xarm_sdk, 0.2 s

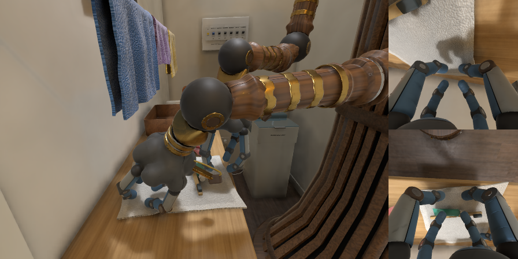R 480 139 911, 13 1 -99, 65 75 9, 57, tips 0 -38 179, 38 0 179, 0 38 179, -38 0 179. L 668 250 901, 52 -30 -80, -48 67 -56, 40, tips 0 30 179, 30 0 179, 0 -30 179, -30 0 179. Base. Camera 534 632 1202, 3 -93 -36, -100 -2 -3
right.set_servo_cartesian([480.4, 139.1, 910.9, 174.8, 5.1, 138.5])
right.set_gripper_position(248)
right.move_thumb(0.0, -38.2, 178.7)
right.move_index(38.5, 0.0, 178.9)
right.move_middle(-0.2, 38.4, 179.1)
right.move_ring(-38.0, 0.0, 178.9)
left.set_servo_cartesian([668.4, 249.8, 901.5, -144.8, 11.7, -136.4])
left.set_gripper_position(173)
left.move_thumb(0.0, 29.9, 179.0)
left.move_index(29.6, 0.1, 178.6)
left.move_middle(-0.3, -29.5, 178.6)
left.move_ring(-29.8, 0.3, 178.5)
base.move(0.0, 0.0, 0.0)

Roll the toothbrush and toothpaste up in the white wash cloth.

right.set_servo_cartesian([480.2, 119.5, 911.0, 176.3, 3.5, 137.1])
right.set_gripper_position(262)
right.move_thumb(0.0, -39.7, 178.7)
right.move_index(39.2, 0.0, 178.9)
right.move_middle(-0.2, 39.8, 178.5)
right.move_ring(-39.6, 0.0, 178.9)
left.set_servo_cartesian([658.9, 252.3, 918.1, -146.8, 12.3, -135.3])
left.set_gripper_position(215)
left.move_thumb(0.0, 35.9, 179.0)
left.move_index(35.6, 0.1, 178.6)
left.move_middle(-0.3, -36.5, 178.6)
left.move_ring(-35.8, 0.3, 178.5)
base.move(-0.1, 0.0, 0.0)
